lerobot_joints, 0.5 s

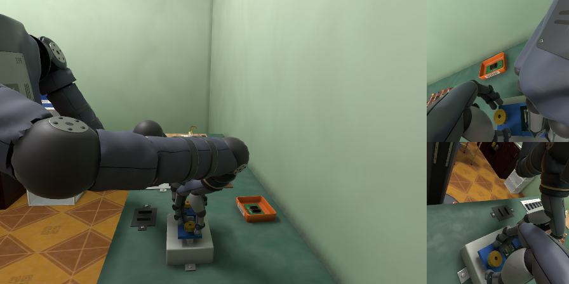R joints 68 22 -83 68 110 -78 -89, 510 -47 91, 0 1 -100, -62 79 1, 42, tips 15 19 124, 23 75 125, 7 75 125, -10 41 65, -21 40 59. L joints 25 8 -46 106 -12 -107 69, 500 71 92, 0 -1 -100, -87 -50 0, 42, tips 15 -19 124, 24 -75 125, 6 -75 125, -10 -41 65, -21 -39 59. Torso joints 755. Base. Camera 519 -660 446, 6 97 -24, 100 -5 4
{"right_j1.pos": 68.2, "right_j2.pos": 21.8, "right_j3.pos": -83.3, "right_j4.pos": 68.0, "right_j5.pos": 109.7, "right_j6.pos": -77.7, "right_j7.pos": -88.8, "right_grip.pos": 43, "right_thumb_x.pos": 15.1, "right_thumb_y.pos": 18.7, "right_thumb_z.pos": 124.3, "right_index_x.pos": 23.5, "right_index_y.pos": 75.3, "right_index_z.pos": 125.1, "right_middle_x.pos": 6.5, "right_middle_y.pos": 75.4, "right_middle_z.pos": 125.1, "right_ring_x.pos": -9.6, "right_ring_y.pos": 40.5, "right_ring_z.pos": 65.4, "right_little_x.pos": -21.1, "right_little_y.pos": 39.6, "right_little_z.pos": 59.0, "left_j1.pos": 25.5, "left_j2.pos": 8.3, "left_j3.pos": -45.6, "left_j4.pos": 106.1, "left_j5.pos": -12.1, "left_j6.pos": -106.8, "left_j7.pos": 68.9, "left_grip.pos": 43, "left_thumb_x.pos": 15.0, "left_thumb_y.pos": -18.6, "left_thumb_z.pos": 124.4, "left_index_x.pos": 23.7, "left_index_y.pos": -75.4, "left_index_z.pos": 125.2, "left_middle_x.pos": 6.1, "left_middle_y.pos": -75.2, "left_middle_z.pos": 125.3, "left_ring_x.pos": -9.6, "left_ring_y.pos": -40.5, "left_ring_z.pos": 65.3, "left_little_x.pos": -21.5, "left_little_y.pos": -38.9, "left_little_z.pos": 59.4, "t1.pos": 754.6, "forward.pos": 0.0, "left.pos": 0.0, "turn_left.pos": 0.0}

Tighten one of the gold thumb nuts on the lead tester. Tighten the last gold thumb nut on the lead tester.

{"right_j1.pos": 68.9, "right_j2.pos": 20.1, "right_j3.pos": -83.8, "right_j4.pos": 65.5, "right_j5.pos": 110.0, "right_j6.pos": -81.0, "right_j7.pos": -93.4, "right_grip.pos": 44, "right_thumb_x.pos": 15.0, "right_thumb_y.pos": 18.8, "right_thumb_z.pos": 124.3, "right_index_x.pos": 24.1, "right_index_y.pos": 75.7, "right_index_z.pos": 125.3, "right_middle_x.pos": 6.6, "right_middle_y.pos": 75.8, "right_middle_z.pos": 125.5, "right_ring_x.pos": -9.7, "right_ring_y.pos": 40.5, "right_ring_z.pos": 65.2, "right_little_x.pos": -21.6, "right_little_y.pos": 39.6, "right_little_z.pos": 58.2, "left_j1.pos": 26.3, "left_j2.pos": 6.7, "left_j3.pos": -46.2, "left_j4.pos": 104.3, "left_j5.pos": -14.1, "left_j6.pos": -110.0, "left_j7.pos": 72.5, "left_grip.pos": 43, "left_thumb_x.pos": 14.9, "left_thumb_y.pos": -18.8, "left_thumb_z.pos": 124.4, "left_index_x.pos": 23.5, "left_index_y.pos": -75.5, "left_index_z.pos": 125.5, "left_middle_x.pos": 6.1, "left_middle_y.pos": -75.2, "left_middle_z.pos": 125.4, "left_ring_x.pos": -9.6, "left_ring_y.pos": -40.6, "left_ring_z.pos": 65.2, "left_little_x.pos": -21.1, "left_little_y.pos": -39.3, "left_little_z.pos": 59.1, "t1.pos": 754.0, "forward.pos": -0.1, "left.pos": 0.0, "turn_left.pos": 0.0}
